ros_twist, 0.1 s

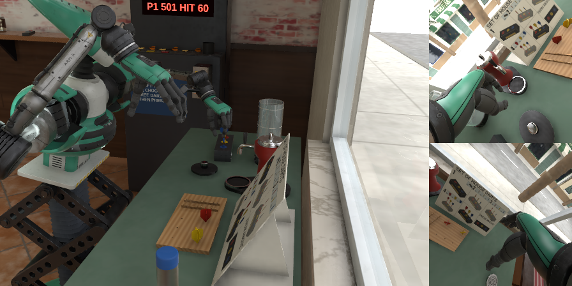R 403 -326 406, 0 0 -100, 100 0 0, 96, tips 15 -12 123, 21 106 124, 4 106 125, -13 107 122, -28 104 102. L 472 213 174, 8 -8 -99, -86 50 -11, 12, tips 15 -28 125, 15 -66 125, 7 -43 74, -10 -40 66, -22 -39 59. Base. Camera 662 -1153 669, -14 92 -36, 99 16 2

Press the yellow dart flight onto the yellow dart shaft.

right_twist: {linear: {x: 0.000, y: 0.000, z: 0.000}, angular: {x: 0.00, y: 0.00, z: 0.00}}
right_gripper: {position: 0.096}
right_thumb: {thumb_x: 0.000, thumb_y: 0.000, thumb_z: 0.000}
right_index: {index_x: 0.000, index_y: 0.000, index_z: 0.000}
right_middle: {middle_x: 0.000, middle_y: 0.000, middle_z: 0.000}
right_ring: {ring_x: 0.000, ring_y: 0.000, ring_z: 0.000}
right_little: {little_x: 0.000, little_y: 0.000, little_z: 0.000}
left_twist: {linear: {x: 0.008, y: -0.279, z: -0.022}, angular: {x: 0.00, y: 0.02, z: 0.18}}
left_gripper: {position: 0.012}
left_thumb: {thumb_x: 0.000, thumb_y: 0.000, thumb_z: 0.000}
left_index: {index_x: 0.000, index_y: 0.000, index_z: 0.000}
left_middle: {middle_x: 0.000, middle_y: 0.000, middle_z: 0.000}
left_ring: {ring_x: 0.000, ring_y: 0.000, ring_z: 0.000}
left_little: {little_x: 0.000, little_y: 0.000, little_z: 0.000}
cmd_vel: {linear: {x: 0.000, y: 0.000}, angular: {z: 0.00}}
